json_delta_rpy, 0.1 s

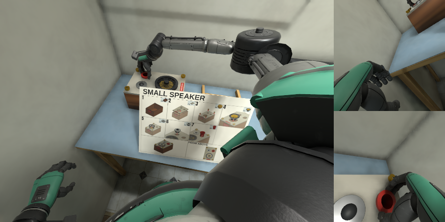R 639 -309 150, -1 -1 -100, 100 9 -1, 46, tips 17 16 125, 24 77 125, 6 76 125, -10 43 56, -22 42 51. L 370 167 39, 39 -15 -91, -84 35 -41, 46, tips 15 -17 124, 21 -77 125, 4 -77 125, -13 -77 121, -27 -79 109. Base. Head -35 48. Camera 96 -55 570, 49 -38 -78, -57 -82 4

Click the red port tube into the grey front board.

{"right": {"position": {"x": 0.2, "y": 0.4, "z": -1.6}, "grip": 0.32}, "left": {"grip": 0.48}}
